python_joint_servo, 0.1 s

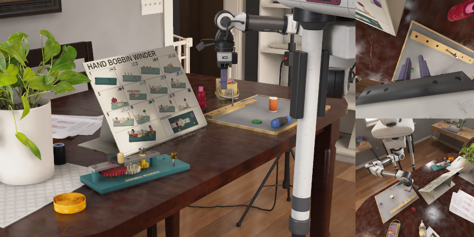R joints 42 104 -81 109 -74 93 2, 683 117 128, 0 0 -100, 92 -40 0, 20. Torso joints 660. Base. Camera -1139 999 583, 90 -35 -27, -37 -93 -1
arm.servo_j([0.731, 1.817, -1.415, 1.908, -1.289, 1.629, 0.043])
arm.gripper.move(0.020)
torso.move(0.660)
base.move(0.000, 0.000, 0.000)

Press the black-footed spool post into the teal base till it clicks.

arm.servo_j([0.759, 1.814, -1.440, 1.793, -1.311, 1.637, 0.019])
